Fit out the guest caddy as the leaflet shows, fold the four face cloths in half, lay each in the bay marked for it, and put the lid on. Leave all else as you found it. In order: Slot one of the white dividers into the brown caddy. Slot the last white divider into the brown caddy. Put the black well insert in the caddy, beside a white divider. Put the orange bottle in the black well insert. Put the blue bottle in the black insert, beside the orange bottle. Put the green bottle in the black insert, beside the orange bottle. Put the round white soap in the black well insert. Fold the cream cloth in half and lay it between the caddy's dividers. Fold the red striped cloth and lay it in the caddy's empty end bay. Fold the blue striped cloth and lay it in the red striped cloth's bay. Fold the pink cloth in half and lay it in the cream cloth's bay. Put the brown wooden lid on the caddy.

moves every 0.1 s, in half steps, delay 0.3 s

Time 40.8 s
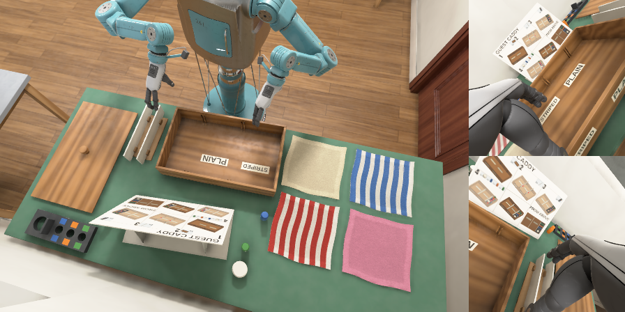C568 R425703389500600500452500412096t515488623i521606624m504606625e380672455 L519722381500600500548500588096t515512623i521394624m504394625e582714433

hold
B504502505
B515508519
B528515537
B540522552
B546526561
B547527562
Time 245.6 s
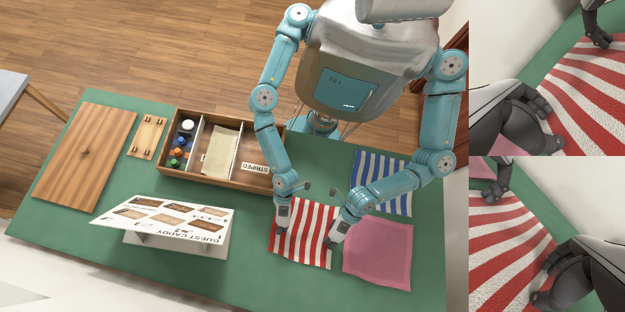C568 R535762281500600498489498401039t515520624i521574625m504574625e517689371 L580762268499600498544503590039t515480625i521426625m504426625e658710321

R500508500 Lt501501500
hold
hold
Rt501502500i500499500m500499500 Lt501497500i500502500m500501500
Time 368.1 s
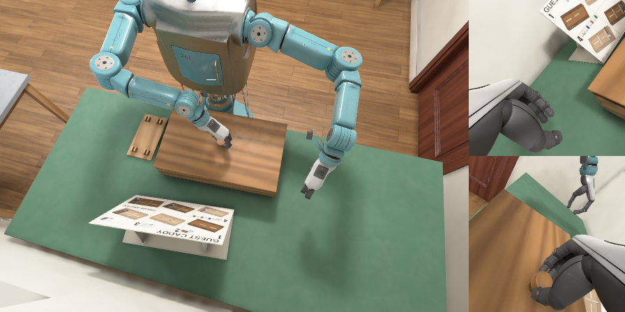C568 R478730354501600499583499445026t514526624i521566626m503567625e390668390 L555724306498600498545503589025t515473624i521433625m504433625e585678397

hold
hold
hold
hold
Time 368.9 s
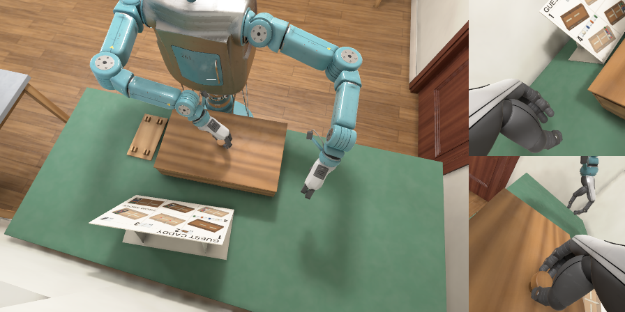C568 R478730354501600499583499445026t514526624i521566626m503567625e390668390 L555724306498600498545503589025t515473624i521433625m504433625e585678397

R499500503
R500500504
R500500504497500499500
R500500504
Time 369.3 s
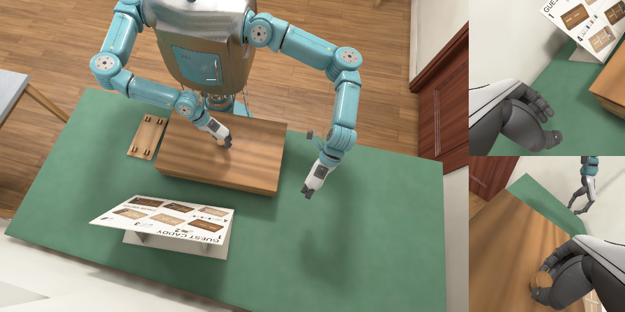C568 R478730354502600499583498445026t514526624i521566626m503567625e389669390 L555724306498600498545503589025t515473624i521433625m504433625e585678397

R498500504
R498498504499502498500
R499498503
hold
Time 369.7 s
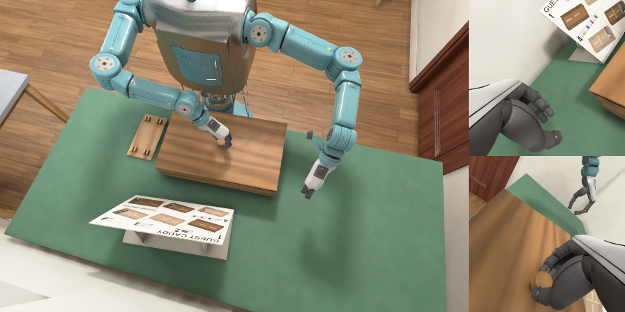C568 R478731355502600498583497445026t514526624i521566626m503567625e389669390 L555724306498600498545503589025t515473624i521433625m504433625e585678397

hold
hold
hold
hold
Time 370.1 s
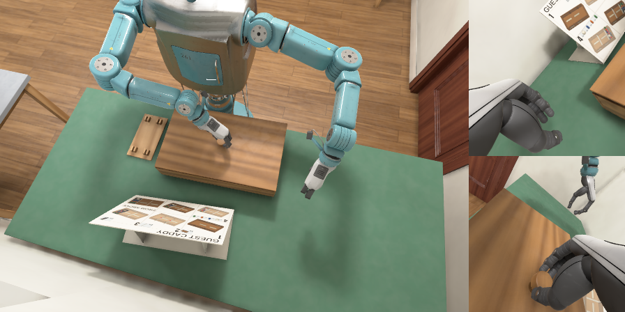C568 R478732355503600497583496444026t514526624i521566626m503567625e388670390 L555724306498600498545503589025t515473624i521433625m504433625e585678397

hold
hold
hold
hold
hold
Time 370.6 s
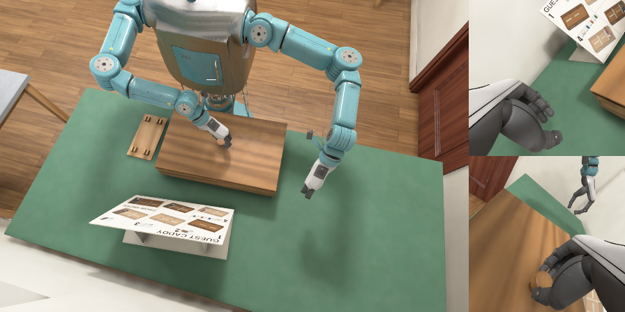C568 R478732355503600497583496444026t514526624i521566626m503567625e388670390 L555724306498600498545503589025t515473624i521433625m504433625e585678397

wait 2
R501496502498498501500
R501498502
hold
R500498500
hold
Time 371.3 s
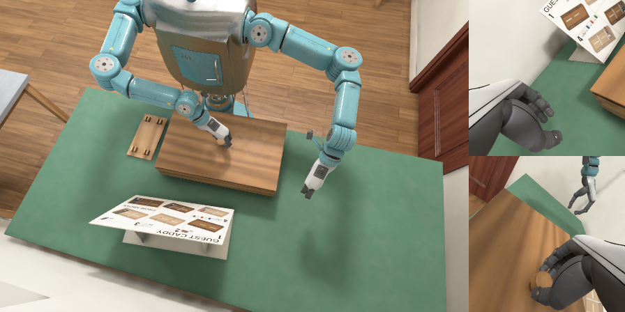C568 R478732356503600497583496445026t514526624i521566626m503567625e388670390 L555724306498600498545503589025t515473624i521433625m504433625e585678397

R500498500
R500498500
R500498500
R500498500
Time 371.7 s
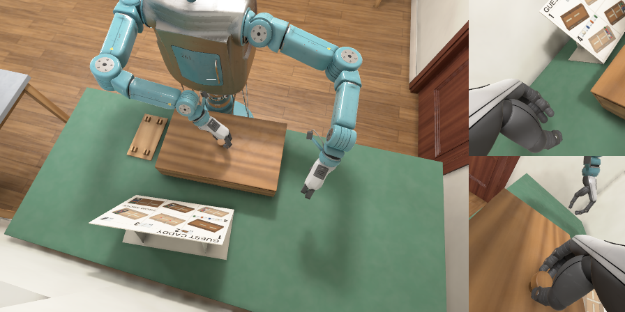C568 R478733355503600497583496445026t514526624i521566626m503567625e388670390 L555724306498600498545503589025t515473624i521433625m504433625e585678397

hold
R501498502
R501498502
R498500501
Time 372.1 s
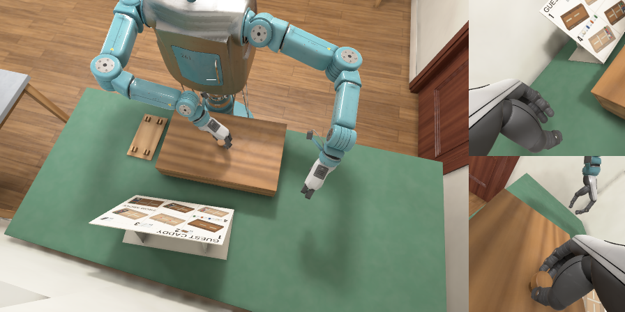C568 R478733355503600497583496445026t514526624i521566626m503567625e389671390 L555724306498600498545503589025t515473624i521433625m504433625e585678397

R498498501
R500498500
R500498500
R500500500
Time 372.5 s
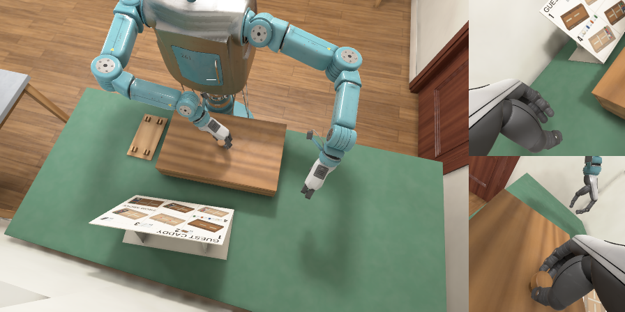C568 R478734355503600497583496445026t514526624i521566626m503567625e389671390 L555724306498600498545503589025t515473624i521433625m504433625e585678397

R500502500
hold
R500504500
hold
R500506500
hold
R500496500
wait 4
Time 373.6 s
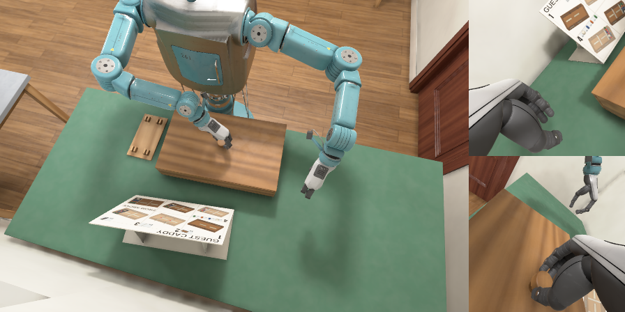C568 R478734355503600497583496445026t514526624i521566625m504567625e389672390 L555724306498600498545503589025t515473624i521433625m504433625e585678397

hold
hold
R500496500500502500500
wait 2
R500498500
R500500500
hold
R500502500
R500504500
hold
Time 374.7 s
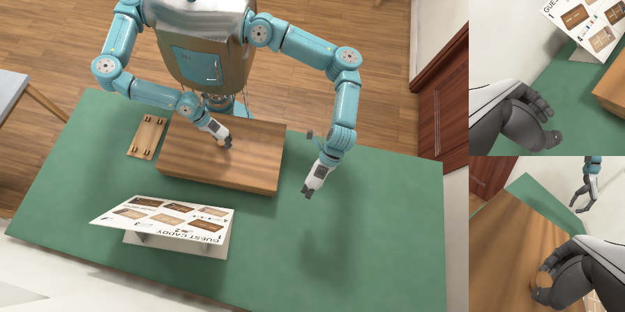C568 R478734355503600497583496444026t514526624i521566625m504567625e389672390 L555724306498600498545503589025t515473624i521433625m504433625e585678397

R500506500
hold
R498508501
hold
R500510500
Rt504529490i499482494
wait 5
R498506501
R498508501t503522494i500487496m501491497
Rt501508499i500495499m500497499
Rt500499500i500501500m500501500
Rt500499500i499501500m500501500
Rt500498500i499502500m500502500
Rt500498500i500502500m500502500
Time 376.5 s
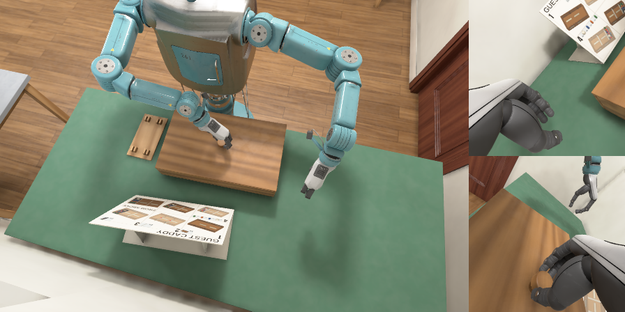C568 R478734355503600497583496444027t514525624i521566626m503568625e389672390 L555724306498600498545503589025t515473624i521433625m504433625e585678397

Rt500495500i500506500m500505500
Rt501491500i500512500m501512500
R500500500t501490500i500513499m501512500
Rt501493500i500508500m501507500
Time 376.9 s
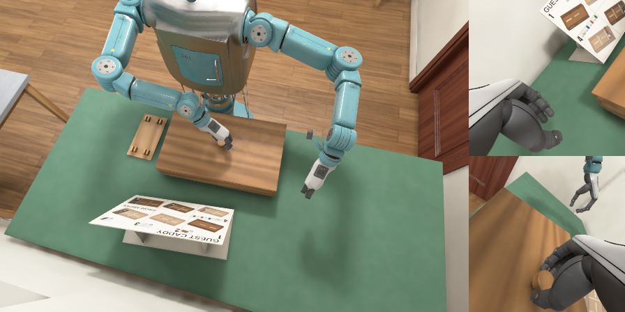C568 R478735355503600497583496444033t514522624i520569626m503570625e389672390 L555724306498600498545503589025t515473624i521433625m504433625e585678397

hold
hold
hold
Ri501500500
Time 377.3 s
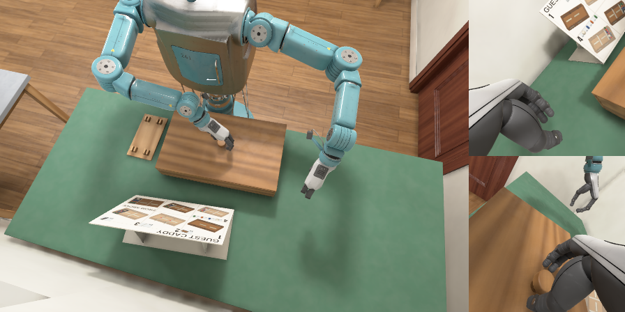C568 R478735355503600497583496444054t515512624i521582626m504582625e389672390 L555724306498600498545503589025t515473624i521433625m504433625e585678397

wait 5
R499500498
hold
hold
hold
R500492500
R500482500t500498500i500502500m500502500
R500470500
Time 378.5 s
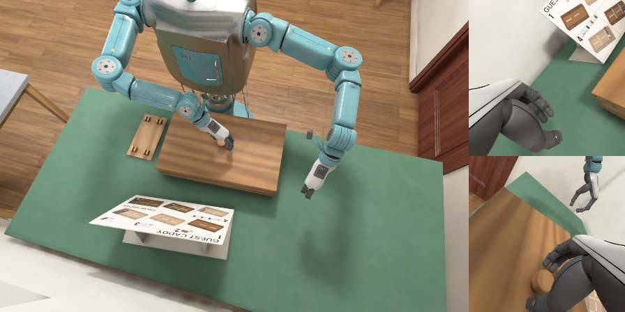C568 R478735355503600497583496444055t515512624i521582626m504582626e389672390 L555724306498600498545503589025t515473624i521433625m504433625e585678397

R498460501t500498500i500502500m500503500
R498454504t500498500i500502500
R494452506t500498500i500502500m500502500
R488456511500504500500t500496500i500504500m500504500
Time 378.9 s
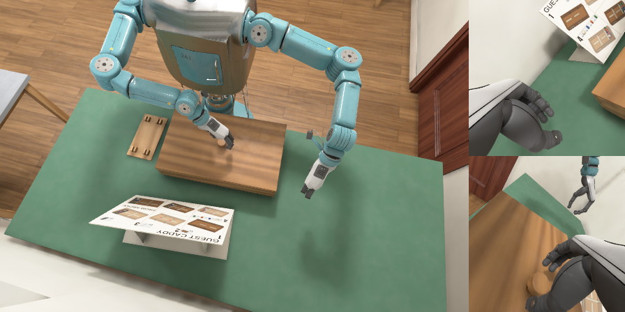C568 R478731355503600497583496444058t515511624i521583626m504583625e388671390 L555724306498600498545503589025t515473624i521433625m504433625e585678397

R479460519501510502500t500497500i500502500m500502500e479464508
R469464530501516502500t500493500i500507500m500507500e468462512
R459464537500520500500t500497500i500502500m500502500
R452466541502522499500t500493500i500507500m500507500
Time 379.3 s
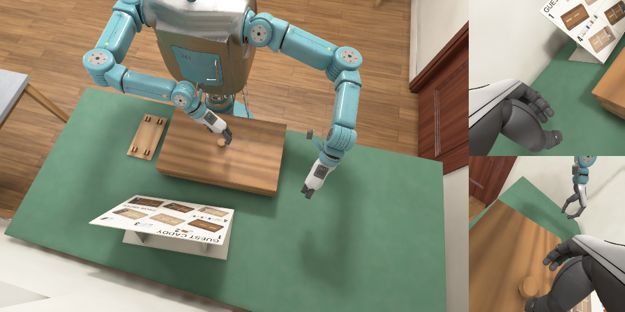C568 R476721357503600497582496443063t515508624i522586626m504586625e386665391 L555724306498600498545503589025t515473624i521433625m504433625e585678397

R451466542503524501500t500497500i500502500m500502500
R452464544503524501500t500492500i500508500m500508500
R453466546503522501500t500497500i499503500m500503500
R453466543501522502500t500493500i499507500m500508500e463466524
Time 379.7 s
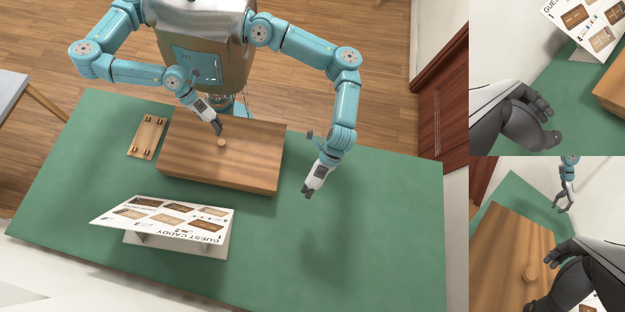C568 R467714365502600497573496431075t515502624i522592626m504592626e378658394 L555724306498600498545503589025t515473624i521433625m504433625e585678397

R456468539501520502500t500497500i500503499m500503499e472466523
R465474532503516501500t500492499i500507499m500508500e473474520
R475482524502512499500t500493499i500506498m500507500
R486490512
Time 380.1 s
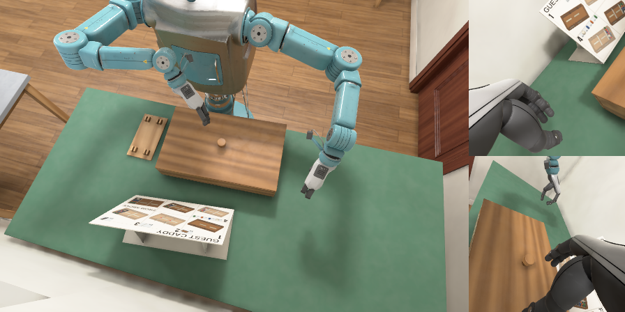C568 R457707374501600497560497420088t515495624i521599626m504598626e369653398 L555724306498600498545503589025t515473624i521433625m504433625e585678397

R496496505501502502500
R500500500
hold
hold
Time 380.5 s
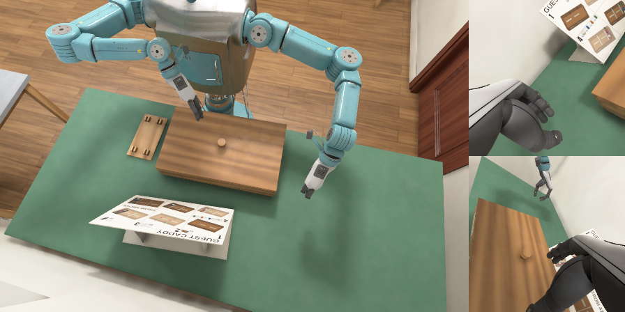C568 R453703378502600497554497416096t515488623i521605624m504606626e365649402 L555724306498600498545503589025t515473624i521433625m504433625e585678397

hold
hold
hold
hold
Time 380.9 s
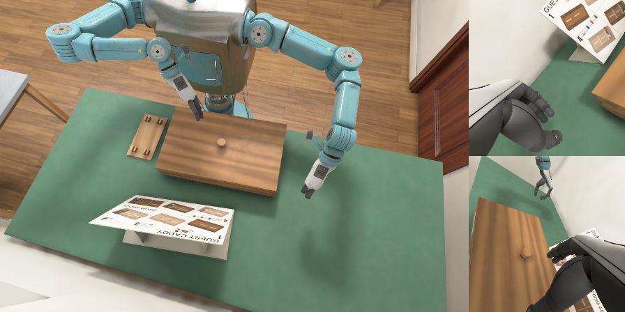C568 R453703378501600498554498416096t515488623i521605624m504606626e365649402 L555724306498600498545503589025t515473624i521433625m504433625e585678397

hold
hold
hold
hold
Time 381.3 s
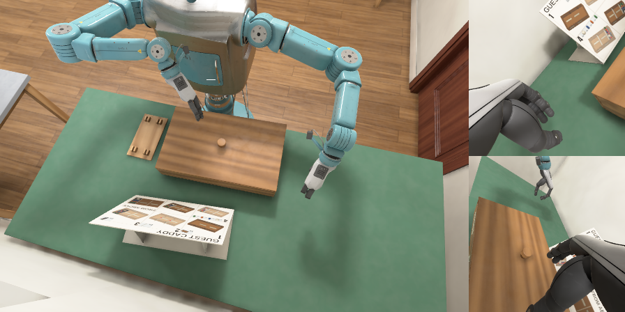C568 R453703378501600498554498416096t515488623i521605624m504606626e365649402 L555724306498600498545503589025t515473624i521433625m504433625e585678397

done
